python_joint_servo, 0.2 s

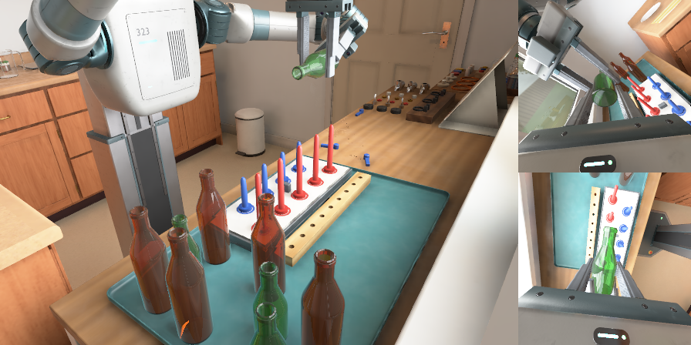R joints 118 5 -98 91 -62 84 173, 525 95 330, 0 1 -100, -100 0 0, 52. L joints 68 68 -64 125 -49 32 -88, 528 128 337, 21 -95 -24, -77 -1 -64, 53. Torso joints 714. Base. Camera 909 -606 498, -55 69 -47, 80 60 -5
right.servo_j([2.059, 0.079, -1.709, 1.589, -1.084, 1.466, 3.020])
right.gripper.move(0.052)
left.servo_j([1.181, 1.181, -1.116, 2.177, -0.854, 0.560, -1.530])
left.gripper.move(0.053)
torso.move(0.714)
base.move(0.000, 0.000, 0.000)

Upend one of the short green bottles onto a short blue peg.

right.servo_j([2.062, 0.077, -1.712, 1.595, -1.088, 1.464, 3.026])
right.gripper.move(0.072)
left.servo_j([1.181, 1.182, -1.116, 2.178, -0.854, 0.557, -1.527])
left.gripper.move(0.043)
